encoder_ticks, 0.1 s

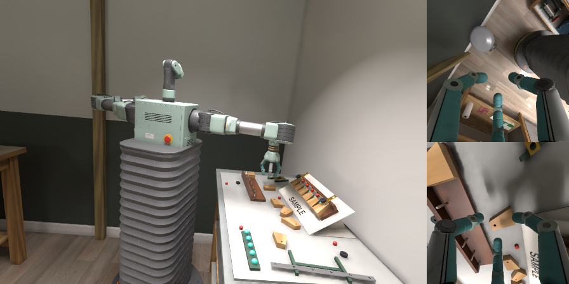R joints 86 90 -99 107 -121 92 -76, 336 -528 91, 0 1 -100, -41 -91 -1, 58, tips 0 -37 146, 32 19 146, -32 18 147. L joints 103 78 -97 126 -122 114 -80, 353 383 199, 0 0 -100, 0 -100 0, 44, tips 0 30 147, 25 -15 146, -26 -15 147. Torso joints 432. Base. Camera -1035 -611 547, 93 31 -21, 33 -94 9
3029,3076,918,3270,671,3097,1187,58,0,-37,146,32,19,146,-32,18,147,3221,2939,944,3479,659,3345,1135,44,0,30,147,25,-15,146,-26,-15,147,432,0,0,2048

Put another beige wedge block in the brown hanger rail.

3009,3102,905,3249,684,3059,1152,59,0,-36,146,33,19,146,-32,18,146,3221,2938,944,3477,659,3345,1135,44,0,30,146,26,-15,146,-26,-15,146,432,0,0,2048
